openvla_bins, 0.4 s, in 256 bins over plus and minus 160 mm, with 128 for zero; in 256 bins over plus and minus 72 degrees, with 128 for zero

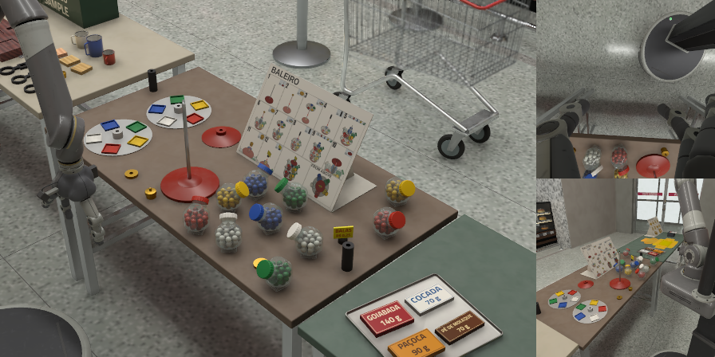R -480 116 2057, 1 82 58, -69 -41 60, 116, tips 0 -74 176, 30 125 157, 0 66 178, -30 125 157. Base. Camera 1493, -1 -82 -58

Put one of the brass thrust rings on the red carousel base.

133 103 205 129 93 104 144 128 135 128 128 128 128 128 116 127 128 128 128 128 128 128
